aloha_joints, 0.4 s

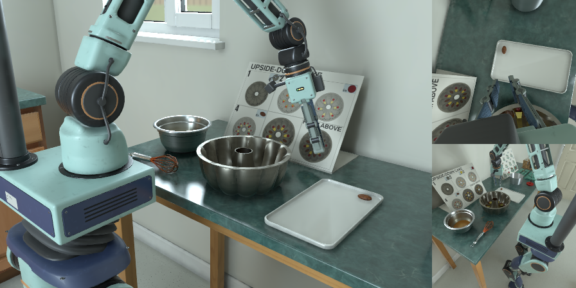R joints 11 26 -13 106 -14 35 53, 506 -258 134, 14 -30 -94, -90 -43 1, 28. Torso joints 380. Base. Camera -386 -697 473, 71 62 -34, 66 -75 0
[0.195, 0.453, -0.225, 1.854, -0.238, 0.607, 0.918, 0.20, 0.380, 0.000, 0.000, 0.000]

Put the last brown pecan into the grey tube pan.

[0.332, 0.691, -0.255, 1.526, -0.143, 0.706, 0.916, 0.20, 0.380, 0.000, 0.000, 0.000]
